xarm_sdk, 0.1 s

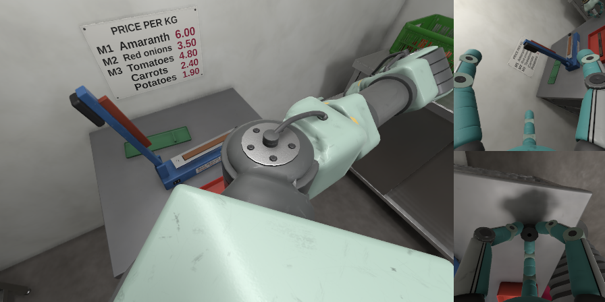R -41 -621 23, 1 0 -100, -40 92 0, 22, tips 0 -18 146, 16 10 145, -16 10 146. L 458 45 444, -9 -99 -7, -91 11 -41, 142, tips 0 82 147, 71 -41 147, -71 -41 147. Base. Head -73 51. Camera 45 -75 690, 19 -60 -77, -95 -30 0
right.set_servo_cartesian([-41.1, -621.4, 23.5, -179.9, 0.4, -156.7])
right.set_gripper_position(130)
right.move_thumb(0.0, -18.5, 146.3)
right.move_index(16.4, 9.6, 145.4)
right.move_middle(-16.4, 9.8, 146.1)
left.set_servo_cartesian([458.3, 44.5, 443.8, -99.9, -65.5, -176.3])
left.set_gripper_position(850)
left.move_thumb(0.0, 82.0, 146.6)
left.move_index(71.1, -41.1, 146.5)
left.move_middle(-71.1, -41.0, 146.5)
base.move(0.0, 0.0, 0.0)
head.move(-72.6, 50.7)

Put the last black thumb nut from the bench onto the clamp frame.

right.set_servo_cartesian([-25.6, -614.4, 41.1, -179.7, 1.8, -152.7])
right.set_gripper_position(40)
right.move_thumb(0.0, -8.9, 142.4)
right.move_index(6.6, 4.1, 140.9)
right.move_middle(-4.6, 1.9, 140.3)
left.set_servo_cartesian([458.3, 44.9, 443.8, -99.7, -65.5, -176.4])
